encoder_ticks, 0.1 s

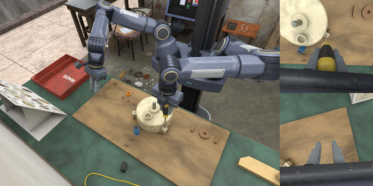R joints 48 51 75 91 98 -75 48, 570 -289 1046, 34 -6 -94, -17 -99 0, 24. L joints 15 56 67 80 116 -93 -129, 516 83 1070, 0 0 -100, 6 100 0, 29. Torso joints 577. Base. Camera 916 270 1673, -52 -41 -75, -56 83 -7
2590,2628,2900,3086,3165,1196,2589,24,2224,2689,2808,2962,3371,992,578,29,577,0,0,2048

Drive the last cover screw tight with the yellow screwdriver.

2589,2628,2901,3085,3166,1195,2589,24,2233,2705,2831,2964,3351,978,441,0,576,0,0,2048
